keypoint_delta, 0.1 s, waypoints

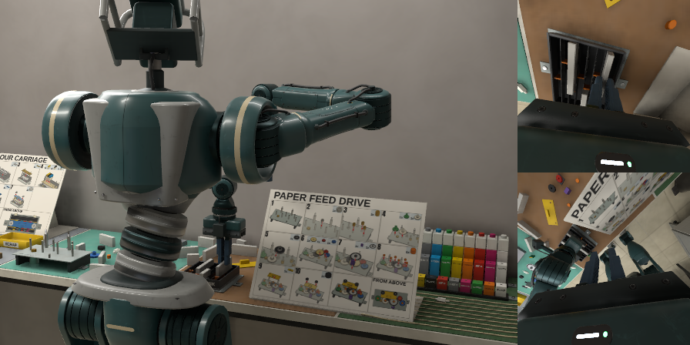R 20 292 1684, 0 100 -1, 59 -1 -81, 19. L -90 548 1772, 0 100 0, 94 0 -34, 8. Base. Camera 1408, 0 17 99, 100 -1 0

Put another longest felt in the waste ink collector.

R501500502500500499500500499 L500506501493501501508501496 B500500500
